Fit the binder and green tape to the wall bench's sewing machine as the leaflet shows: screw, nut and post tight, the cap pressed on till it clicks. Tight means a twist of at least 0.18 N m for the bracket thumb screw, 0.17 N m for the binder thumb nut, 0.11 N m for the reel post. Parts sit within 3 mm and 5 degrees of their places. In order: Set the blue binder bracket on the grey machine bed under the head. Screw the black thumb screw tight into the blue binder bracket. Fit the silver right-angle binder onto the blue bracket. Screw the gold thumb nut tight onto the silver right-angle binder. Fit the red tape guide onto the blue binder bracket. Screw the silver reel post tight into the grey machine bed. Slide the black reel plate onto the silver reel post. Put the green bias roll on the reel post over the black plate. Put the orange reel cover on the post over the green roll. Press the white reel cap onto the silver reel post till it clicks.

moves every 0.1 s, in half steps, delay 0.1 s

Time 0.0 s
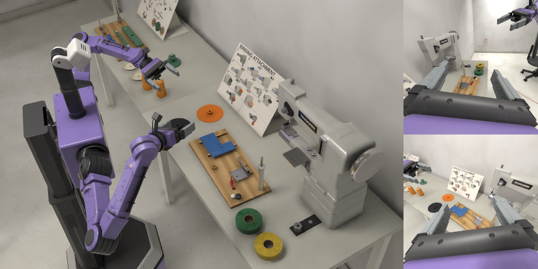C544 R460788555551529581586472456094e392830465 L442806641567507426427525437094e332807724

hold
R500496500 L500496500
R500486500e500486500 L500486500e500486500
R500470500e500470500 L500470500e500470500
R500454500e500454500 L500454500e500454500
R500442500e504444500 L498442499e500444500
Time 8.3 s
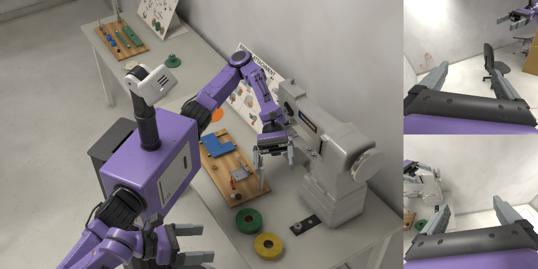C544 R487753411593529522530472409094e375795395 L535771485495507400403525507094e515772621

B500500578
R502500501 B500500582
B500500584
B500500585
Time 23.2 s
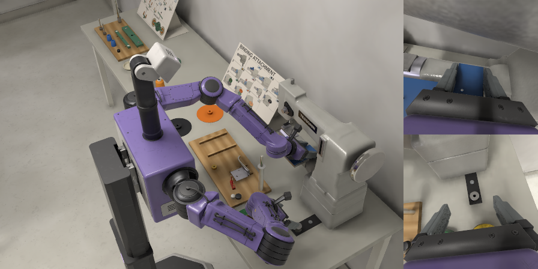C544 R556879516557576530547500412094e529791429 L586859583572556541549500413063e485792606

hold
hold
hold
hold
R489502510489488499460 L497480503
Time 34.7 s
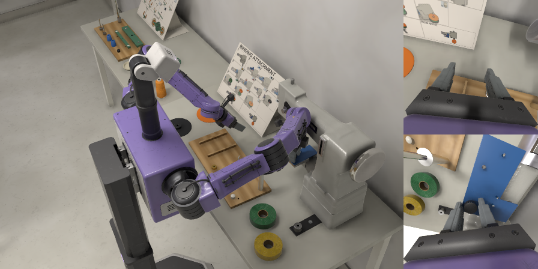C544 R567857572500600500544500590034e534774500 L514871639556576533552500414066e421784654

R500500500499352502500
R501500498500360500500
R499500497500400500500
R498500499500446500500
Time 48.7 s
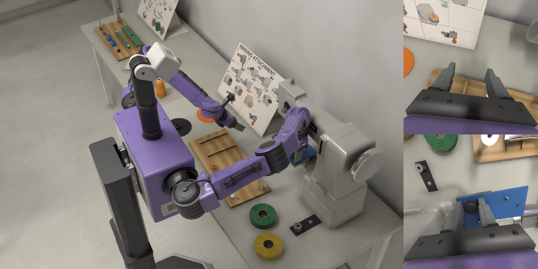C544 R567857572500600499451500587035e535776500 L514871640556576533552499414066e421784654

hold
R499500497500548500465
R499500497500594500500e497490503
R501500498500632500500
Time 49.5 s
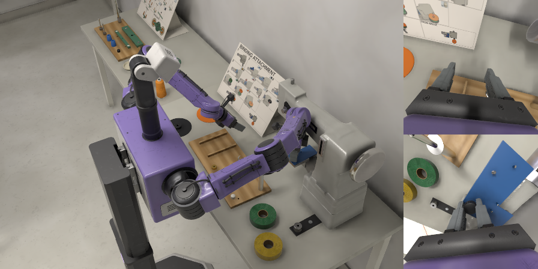C544 R567857572499600500540501592025e534775500 L514871639556576533552500414066e421785654

R500500500500640500500
R499500502500600500500
R501500503500554500500
hold
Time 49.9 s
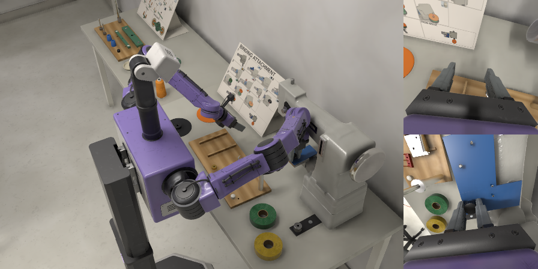C544 R567857572500600499590501543025e534774501 L514871639556576533552500414066e421785654

hold
hold
hold
R502500501500500500500
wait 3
R501500503502452501510
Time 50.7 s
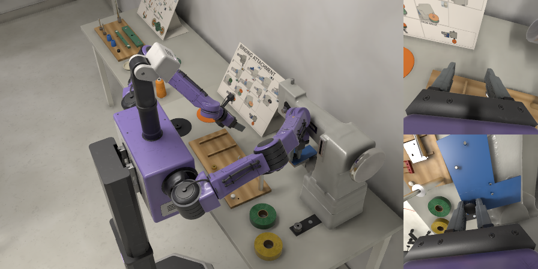C544 R567857572500600499592501538025e534774501 L514871639556576533552499414066e421785654

R501500503502404501500
R501500503502368501500
R500498500500356500500
R502498501500354500500
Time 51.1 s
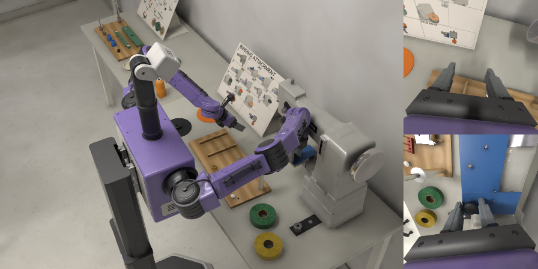C544 R567858572499600500570501572035e534775500 L514871640556576533552499414066e421785654

R502500501499354502500
R500500500499354502500
R498500499500360500500
R499500497500400500500
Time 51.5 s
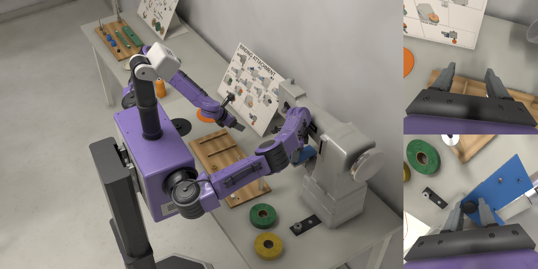C544 R567857572499600499493500600035e534776500 L514871640555576533552499414066e421785654

R498500499500446500500
hold
hold
hold
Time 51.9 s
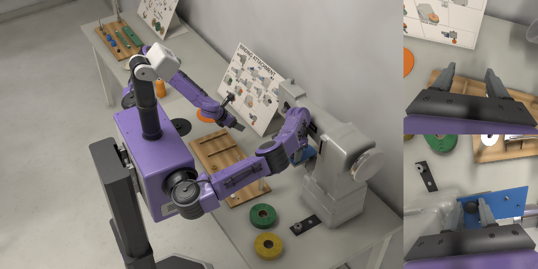C544 R567857572500600499451500587035e535776500 L514871640556576533552499414066e421785654

hold
R501498498500546500465
R501498498500594500500e497492501
R501500498500632500500
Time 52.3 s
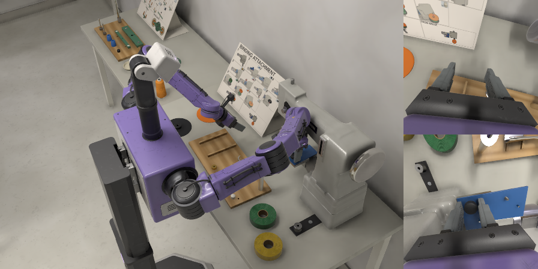C544 R567857572500600499455500589025e535776500 L514871640556576533552499414066e421785654

R500500500500644500500
R500500500500646500500
R502500501498646499500
R502500501499646497500
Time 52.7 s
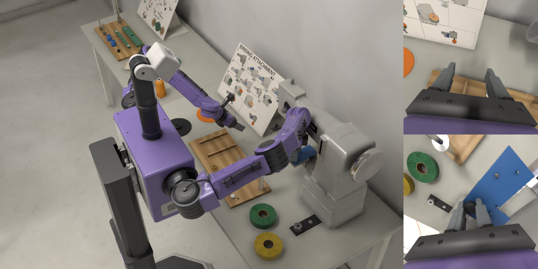C544 R567857572499600500531501595025e534775500 L514871640556576533552499414066e421784654

R502500501500640500500
R502500501502602501500
hold
hold
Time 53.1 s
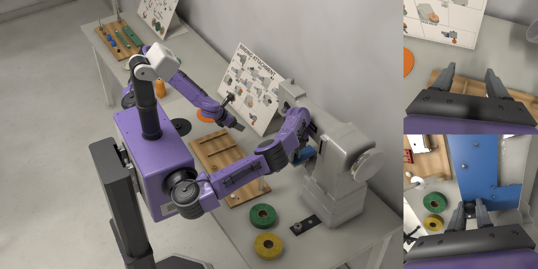C544 R567857572500600499589501546025e534775500 L514871639556576533552499414066e421784654

hold
hold
R502500501500500500500
hold
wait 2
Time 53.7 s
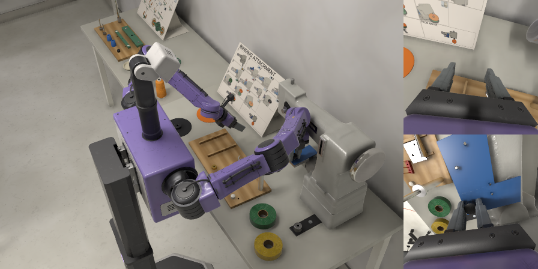C544 R567857572500600499593501538025e534775500 L514871639556576533552499414066e421784654

R502500501502452501510
R502500501502404501500e500498500
R502500501502366501500
R500500500500354500500
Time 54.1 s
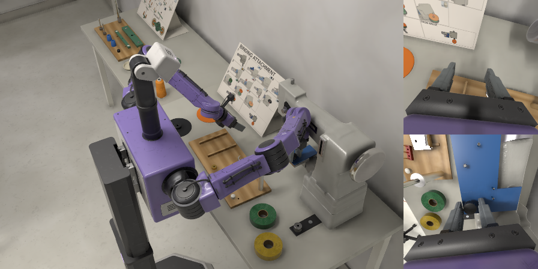C544 R567857572499600500577501564035e534775500 L514871640556576533552499414066e421785654

R500498500500352500500
R499500502499352502500
R500500500499352502500
R500500500499360502500
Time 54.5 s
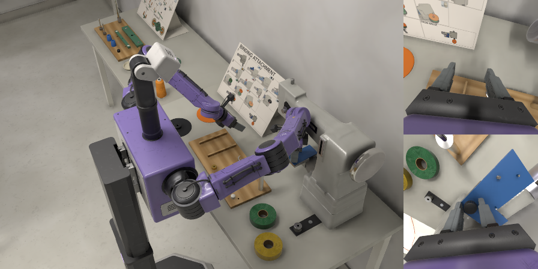C544 R567857572500600500502500600035e534775500 L514871640556576533552499414066e421785654

R499500497500400500500
R498500499500446500500
hold
hold
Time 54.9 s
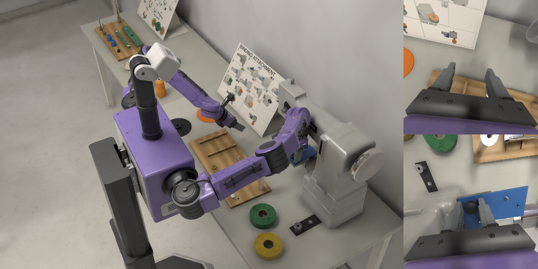C544 R567857572500600500450500587035e535776499 L514871640556576533552499414066e421785654

hold
hold
R500500500500546500466
R500500500500594500500
R500500500500632500500e496490505
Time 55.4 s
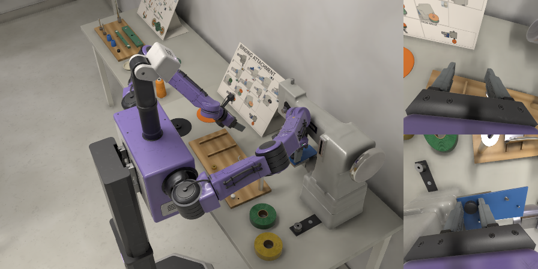C544 R567857572500600500454500589033e535776500 L514871640556576533552499414066e421785654

R500500500500644500500
R500500500498646499500
R500500500498648499500
R500500500498648499500
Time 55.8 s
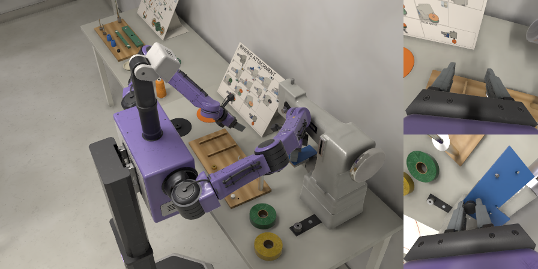C544 R567857572499600500530501595024e534775500 L514871639556576533552500414066e421785654

R500500500498640499500
R502500501500600500500
R502500501500556500500
hold
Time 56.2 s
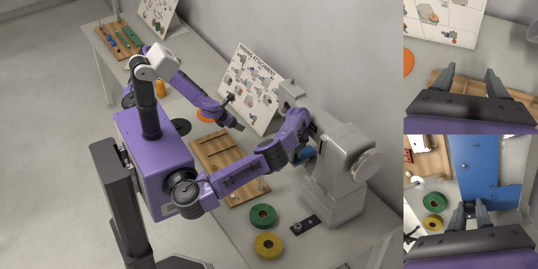C544 R567857572500600499588501547024e534774500 L514871639556576533552500414066e421785654

hold
hold
hold
R501500503500452500510
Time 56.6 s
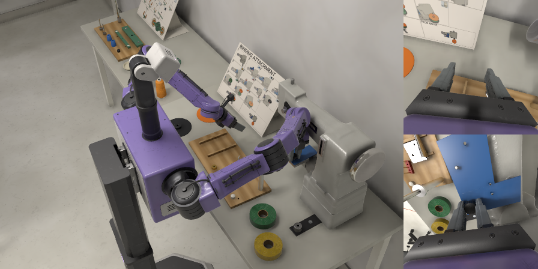C544 R567857572500600499592501538024e534774501 L514871639556576533552499414066e421785654

R501500503502404501500
R501500503502366501500
R501500498500356500500
R501500498500352500500
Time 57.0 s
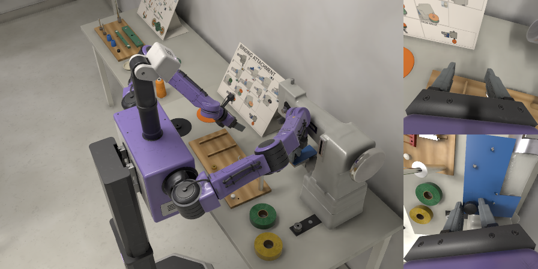C544 R567857572500600500562500579034e534775500 L514871640556576533552499414066e421785654

R500500500499352502500
R502500501499352502500
R500500500499360502500
R498500499500400500500
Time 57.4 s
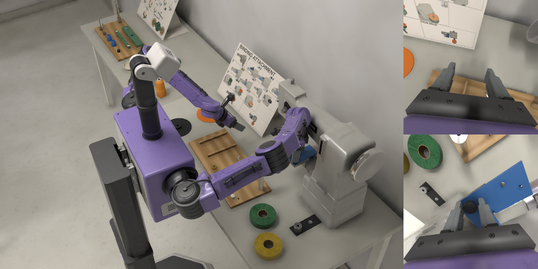C544 R567857572500600500481500598034e535776500 L514871640556576533552499414066e421785654

R498500499500446500500
hold
hold
hold
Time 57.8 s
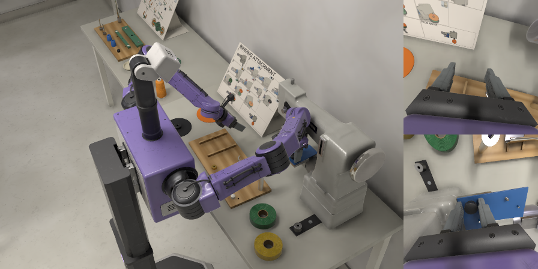C544 R567857572500600499450500587034e535776499 L514871640556576533552499414066e421785654

hold
R500500500500548500466e496492505
R500500500500594500500
R500500500500632500500
R500498500498644499500
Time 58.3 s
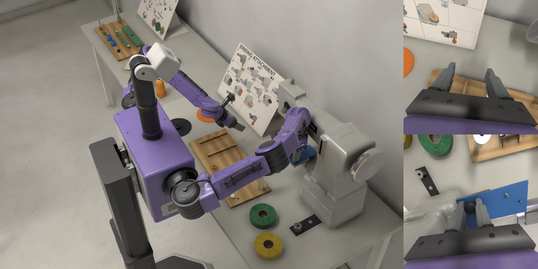C544 R567858572499600499469500595024e534775500 L514871640556576533552500414066e421785654

R500498500498646499500
R500498500498648499500
R500500500498648499500
R502500501498640499500
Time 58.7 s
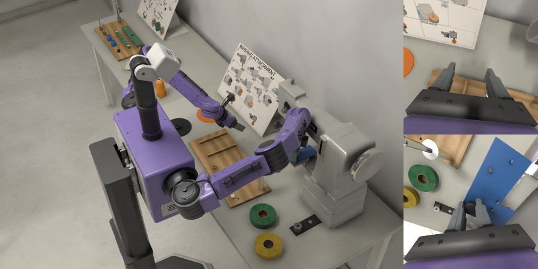C544 R567858572499600500549501587024e534775500 L514871639556576533552500414066e421785654

R502498501500600500500
R502498501500554500500
hold
hold
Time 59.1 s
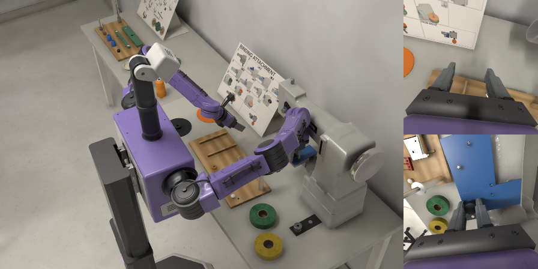C544 R567858572500600499591501541024e534775500 L514871639556576533552500414066e421785654

hold
hold
R500500500
hold
hold
hold
R500500500500500500500
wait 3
R502500501500452500510
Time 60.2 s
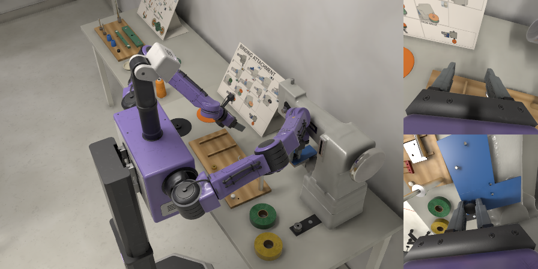C544 R567858572500600499592501538024e534775500 L514871640556576533552499414066e421785654

R502498501500406500500
R502498501500368500500
R500500500499358502500
R500500500501354503500
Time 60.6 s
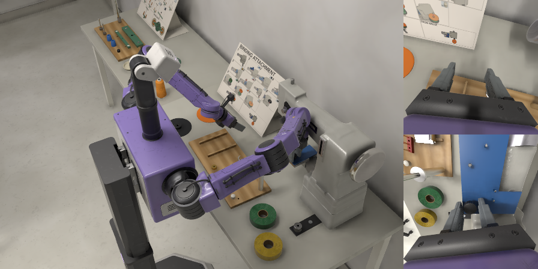C544 R567857572500600499570501572034e534775500 L514871640556576533552499414066e421785654

R500500500499352502500
R500500500501352503500
R500500500500360500500
R500500500500400500500
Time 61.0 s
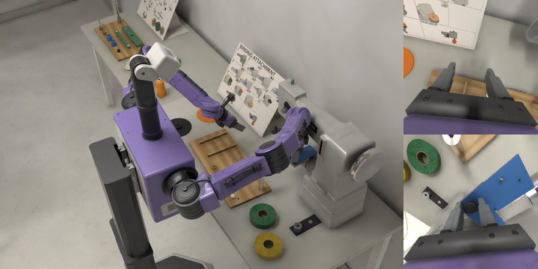C544 R567857572499600499492501600034e535776499 L514871640556576533552499414066e421785654

R500498500500446500500
hold
hold
hold
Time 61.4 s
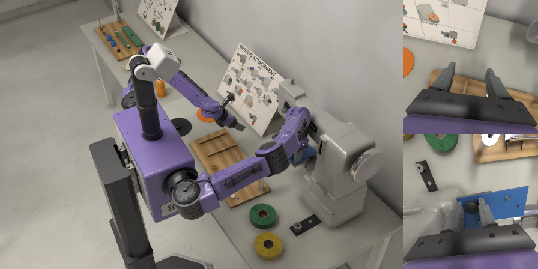C544 R567857572500600499450500587034e535776499 L514871640556576533552499414066e421785654

R498500499500500500500
hold
hold
R500500500500546500466
R500500500500594500500e497494505
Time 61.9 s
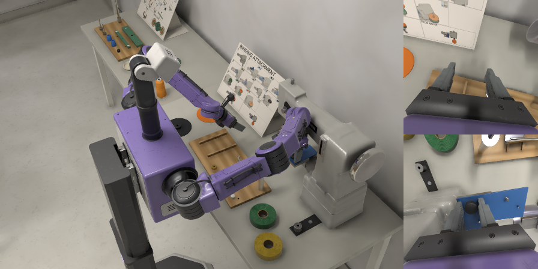C544 R567857572499600499450500587034e535776499 L514871640556576533552499414066e421785654

R500500500500632500500
R501500498498644499500
R501500498498646499500
R502500501499646497500
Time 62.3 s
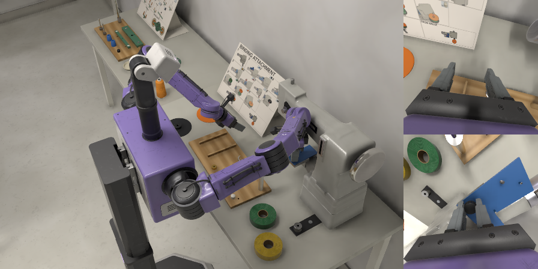C544 R567857572499600500510500600024e534776500 L514871640556576533552499414066e421785654

R502500501498648499500
R502500501498640499500
R502500501500602500500
hold
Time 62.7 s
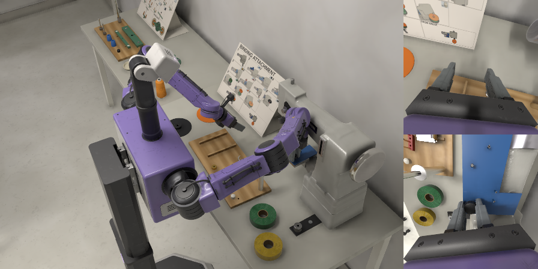C544 R567857572500600500581500559024e534775500 L514871639556576533552499414066e421785654

hold
hold
hold
hold
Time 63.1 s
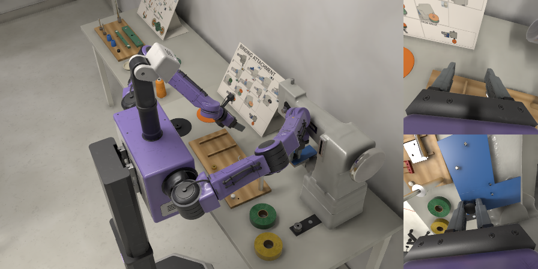C544 R567857572500600500592500539024e534775500 L514871639556576533552499414066e421785654

R502500501500452500510
R502500501500406500500
R500502500499368502500
R500500500499356502500
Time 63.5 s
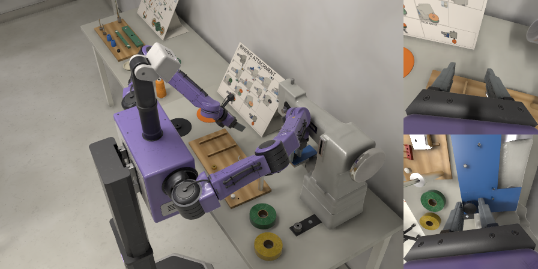C544 R567857572500600500576500565034e534775500 L514871640556576533552499414066e421785654

R500500500499352502500
R500502500499352502500e499500502
R500502500499352502500
R500500500502360501500
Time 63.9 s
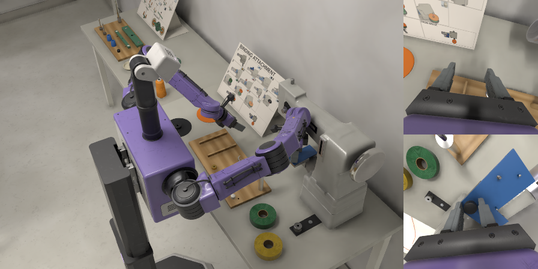C544 R567858572500600499502501600034e535776500 L514871640555576533552499414066e421785654

R498498499502400501500
R498500499500446500500
R500500500
hold
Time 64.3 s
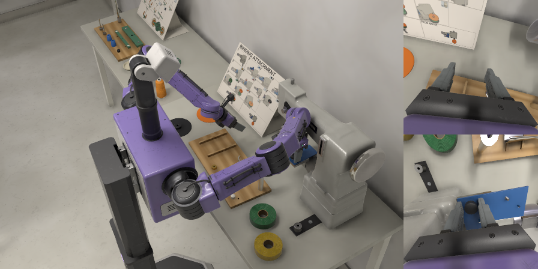C544 R567858572500600500450500587034e535776499 L514871639556576533552500414066e421785654

hold
hold
R499498497500548500466
R501500498500594500500
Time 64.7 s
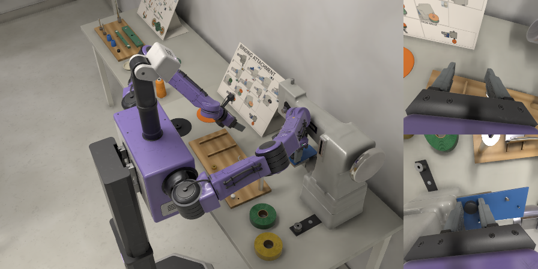C544 R567858572500600499450501587034e535776500 L514871640556576533552499414066e421785654

R501500498500632500500
R501500498500644500500
R500500500498646499500e496494505
R500500500498648499500
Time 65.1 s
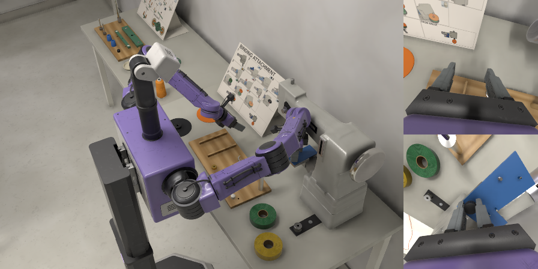C544 R567858572499600500520501598024e535776499 L514871640556576533552499414066e421785654

R500500500498648499500
R500500500498640499500
R502500501500600500500
R502500501500554500500
